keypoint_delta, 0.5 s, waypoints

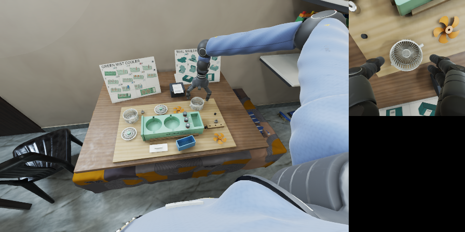R 174 678 751, 1 100 0, -96 1 27, 114, tips 0 -69 176, 15 67 178, -15 68 178. Base. Head -18 50. Camera 1588, 0 77 64, 100 0 0

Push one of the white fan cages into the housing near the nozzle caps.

R501538498506499505495499496t500500500i500500500m500500500 B500500500 E499500
